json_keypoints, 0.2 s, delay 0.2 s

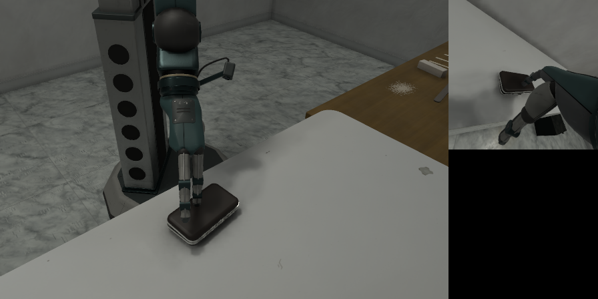R 195 -662 37, 1 -5 -100, 18 -98 5, 96, tips 16 -24 118, 21 94 126, 4 149 106. Camera 275 -1113 451, -5 79 -61, 100 8 3
{"arm": {"points": [193.5, -656.7, 156.5, 184.6, -605.2, 33.9, 204.9, -719.3, 39.4], "thumb": [16.3, -24.3, 118.1], "index": [21.3, 94.5, 125.7], "middle": [4.2, 148.6, 105.9]}}

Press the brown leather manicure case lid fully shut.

{"arm": {"points": [193.2, -655.5, 148.9, 184.4, -604.5, 26.1, 204.7, -718.5, 32.0], "thumb": [15.6, -27.0, 116.8], "index": [21.3, 93.5, 125.7], "middle": [4.3, 149.2, 105.4]}}
